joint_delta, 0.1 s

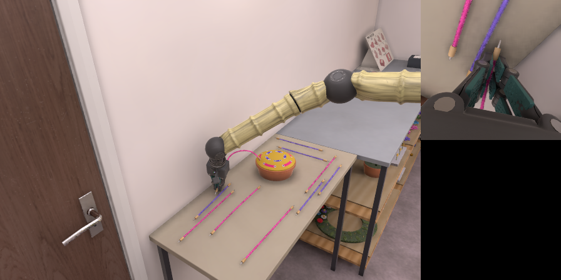R joints 86 2 56 49 90 65 -51, 978 -4 28, 20 -25 -95, 96 24 14, 6. Torso joints 743. Base. Camera 282 865 847, 56 -68 -48, -79 -61 -8

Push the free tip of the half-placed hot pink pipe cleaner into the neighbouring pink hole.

R500500500500500500500494 B500500500
